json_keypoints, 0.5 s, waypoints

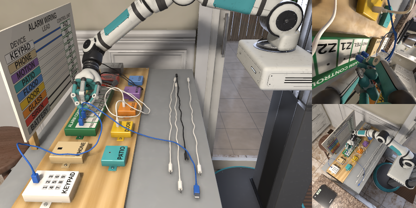R 757 176 926, 3 79 -61, 60 47 64, 16, tips 0 32 88, 7 -2 143, -4 -9 126, -3 5 143, 18 4 104. Base. Camera 459 944 1377, 4 -87 -49, -100 -4 -1
{"arm": {"points": [752.9, 81.2, 999.7, 746.1, 167.3, 914.5, 767.7, 184.2, 937.4], "thumb": [0.0, 31.7, 87.5], "index": [6.7, -1.7, 143.0], "middle": [-4.0, -8.9, 126.3], "ring": [-3.1, 5.2, 143.1], "little": [17.6, 4.4, 103.9]}, "base": [0.0, 0.0, 0.000]}

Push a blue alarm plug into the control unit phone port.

{"arm": {"points": [753.0, 95.5, 1011.0, 743.7, 164.2, 911.0, 768.8, 187.9, 933.4], "thumb": [0.0, 27.8, 100.1], "index": [-6.8, 2.8, 132.7], "middle": [-12.0, -16.4, 112.1], "ring": [5.1, -5.2, 133.2], "little": [20.3, 6.6, 94.2]}}
